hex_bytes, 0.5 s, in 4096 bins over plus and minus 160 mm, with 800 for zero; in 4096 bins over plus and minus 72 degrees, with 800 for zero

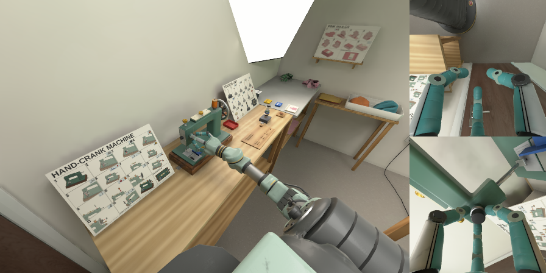R -49 513 648, -78 1 63, -61 26 -75, 32, tips 0 -24 146, 21 12 147, -21 12 147. L -444 315 -85, 0 100 -1, -19 -1 -98, 39, tips 0 28 146, 24 -14 146, -24 -14 146. Base. Head -39 38. Camera 714, 0 62 79, 100 0 0

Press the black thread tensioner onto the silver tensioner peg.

8008104AE80080080094680075680089A85C80177585A800800800800800800800B8E800800800800800800800800800800800800800800
